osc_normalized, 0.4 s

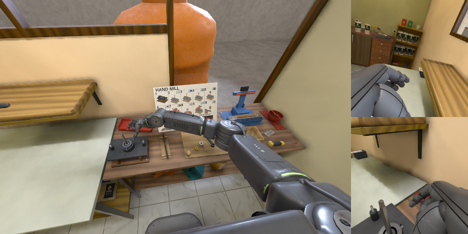R 528 164 171, -32 60 -73, 88 47 1, 39, tips 12 4 104, 12 75 105, 6 36 62, -8 34 56, -18 33 50. L 399 421 481, 79 25 -56, 30 -95 0, 81, tips 13 10 103, 18 -89 104, 3 -89 105, -11 -90 102, -24 -88 86. Base. Head -9 46. Camera 133 -11 668, 69 -10 -72, -15 -99 0

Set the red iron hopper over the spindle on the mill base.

[0.001, 0.001, -0.005, 0.000, 0.000, 0.000, 0.03, 0.000, 0.000, 0.000, 0.000, 0.000, 0.000, 0.000, 0.000, 0.000, 0.000, 0.000, 0.000, 0.000, 0.000, 0.000, 0.000, 0.002, -0.001, 0.000, 0.000, 0.000, -1.00, 0.000, 0.000, 0.000, 0.000, 0.000, 0.000, 0.000, 0.000, 0.000, 0.000, 0.000, 0.000, 0.000, 0.000, 0.000, 0.000, 0.000, 0.000, 0.000, 0.000]
